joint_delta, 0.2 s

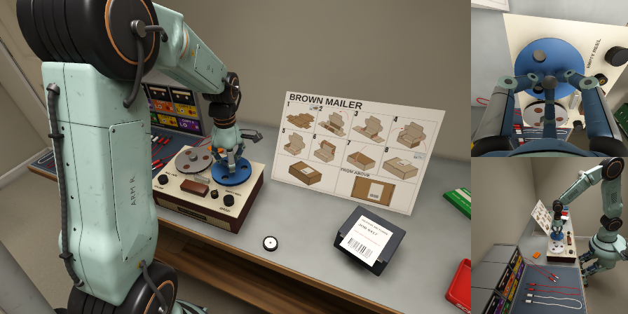R joints 0 7 114 0 49 -150, 395 -1 948, -1 0 -100, -86 51 1, 21, tips 0 -19 146, 16 10 146, -15 9 146. Torso joints 210. Base. Camera -108 -242 1454, 69 31 -65, 33 -94 -8

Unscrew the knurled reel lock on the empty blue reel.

R499499499498501337485t500520489i476483483m525485483 B500500500
